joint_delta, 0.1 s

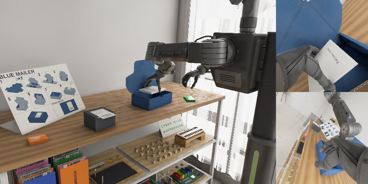R joints 57 68 -76 121 98 -32 -33, 429 -130 143, 10 29 -95, 33 90 31, 34, tips 12 16 104, 17 63 106, 3 63 105, -10 63 102, -23 65 92. L joints 86 6 -109 71 51 -70 84, 618 -2 99, 0 14 -99, -99 -12 -2, 81, tips 12 19 99, 17 -96 101, 4 -95 102, -10 -94 101, -24 -88 86. Torso joints 741. Base. Camera -423 985 487, 74 -61 -27, -63 -77 2

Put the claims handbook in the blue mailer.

R500500500500501500500499t500500500i500499500m500500500r500499500l500500500 L455482484457465527512500t496489503i500509503m501503501r501511503 B500500500
